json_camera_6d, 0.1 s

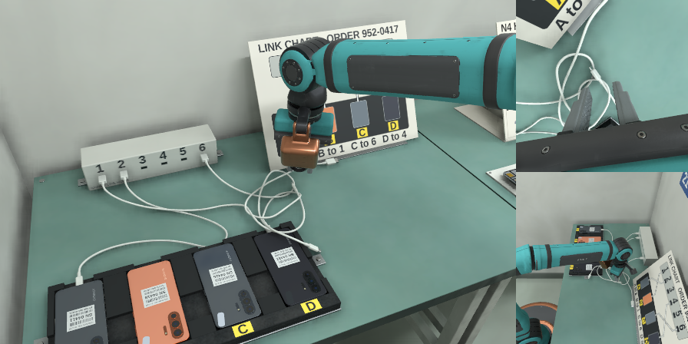R 90 -14 881, 0 79 62, 99 11 -13, 30. Camera 1433, 0 -79 -62
{"arm": {"position": [0.090, -0.014, 0.881], "rotation": [0.172, -0.608, 0.775, 0.985, 0.108, -0.134], "gripper": 0.030}}

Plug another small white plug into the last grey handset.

{"arm": {"position": [0.097, 0.006, 0.851], "rotation": [0.389, -0.568, 0.725, 0.921, 0.241, -0.305], "gripper": 0.030}}
